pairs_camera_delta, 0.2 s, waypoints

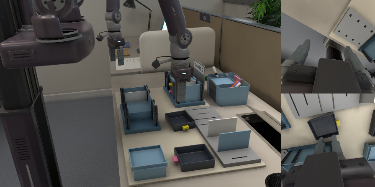R 148 12 980, 5 92 39, 14 38 -91, 22. L -124 -171 1354, 5 93 38, 47 31 -82, 94. Base. Camera 534, -5 -92 -39

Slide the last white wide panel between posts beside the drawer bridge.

R: position x=+42 y=+12 z=-32 rotation rx=-0.3 ry=+0.2 rz=-0.4 | L: position x=+0 y=+0 z=+0 | base forward=+0 left=+0 turn_left=+0.0
